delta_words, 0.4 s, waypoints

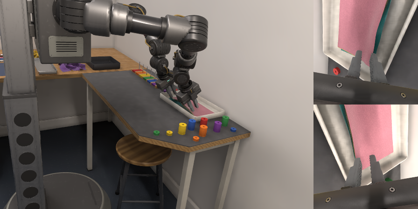R 236 518 1206, 45 85 28, 72 -53 45, 18. L 139 518 1362, 45 85 27, -72 53 -45, 18. Base. Camera 563, 4 40 92, 100 -10 0

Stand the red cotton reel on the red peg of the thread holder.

R left 18 up 33 near 12 open 3 L left 18 up 33 near 10 open 3 B500500500
